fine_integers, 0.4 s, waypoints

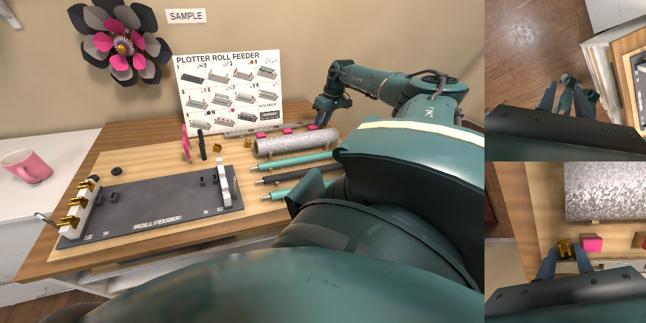R 295 -727 892, 1 0 -100, 34 94 0, 34. L 331 330 1051, 0 0 -100, 34 -94 0, 32. Base. Head -45 45. Camera 87 -58 1295, 50 -50 -71, -71 -71 0
29465,-72698,89195,5382,30891,-15,3359,33071,33048,105112,30931,5483,42,3229,0,0,0,-7853,7869

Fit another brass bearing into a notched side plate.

29450,-72680,88931,5378,30884,-8,0,33064,33057,105109,30930,5485,42,3229,0,0,1,-7828,7868
